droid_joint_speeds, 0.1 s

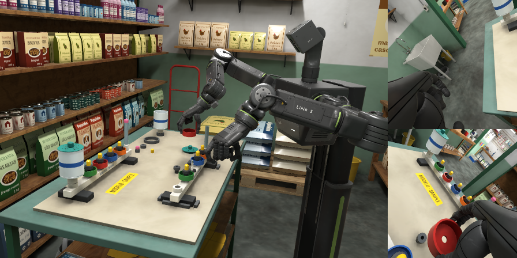R joints 119 34 -119 119 67 -71 99, 507 -106 200, 0 -1 -100, 99 -17 0, 52, tips 13 8 105, 20 73 106, 6 72 105, -8 35 47, -18 35 43. L joints 102 77 -88 103 73 -74 39, 532 406 264, 0 0 -100, -98 -20 1, 28, tips 13 -11 90, 13 -67 92, 5 -37 62, -9 -34 55, -18 -33 50. Torso joints 754. Base. Camera 814 1207 598, -23 -93 -28, -97 23 5

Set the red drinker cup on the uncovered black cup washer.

[-0.19, -0.68, 0.02, -0.41, 0.01, 0.05, 0.31, 0.53, 0.000, 0.000, 0.000, 0.000, 0.000, 0.000, 0.000, 0.000, 0.000, 0.000, 0.000, 0.000, 0.000, 0.000, 0.000, 0.00, 0.01, 0.00, 0.01, 0.00, -0.01, 0.01, 0.64, 0.000, 0.000, 0.000, 0.000, 0.000, 0.000, 0.000, 0.000, 0.000, 0.000, 0.000, 0.000, 0.000, 0.000, 0.000, -0.001, 0.000, 0.000, 0.00]
